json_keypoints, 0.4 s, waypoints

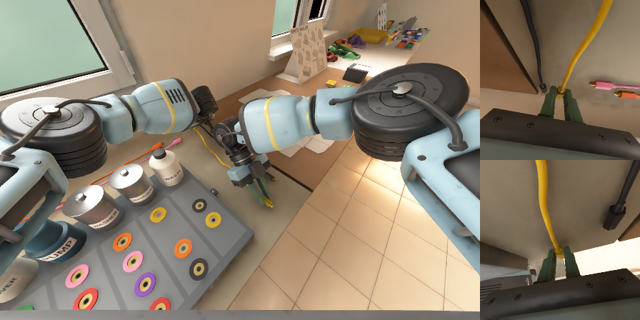R 454 -69 26, -50 -45 -74, 66 -75 1, 16. L 771 191 44, 50 40 -77, -61 80 2, 16. Base. Head 0 48. Camera 225 0 441, 67 0 -74, 0 -100 0
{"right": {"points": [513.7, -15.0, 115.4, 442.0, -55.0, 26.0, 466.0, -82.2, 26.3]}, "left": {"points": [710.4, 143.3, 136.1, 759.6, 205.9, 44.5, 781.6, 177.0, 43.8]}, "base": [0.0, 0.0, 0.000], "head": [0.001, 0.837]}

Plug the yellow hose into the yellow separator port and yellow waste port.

{"right": {"points": [469.4, -39.0, 194.0, 430.8, -63.0, 82.5, 444.8, -77.2, 82.5]}, "left": {"points": [662.5, 130.3, 278.0, 678.7, 168.7, 165.0, 694.6, 156.4, 164.9]}, "base": [-0.1, 0.0, 0.000], "head": [0.002, 0.835]}
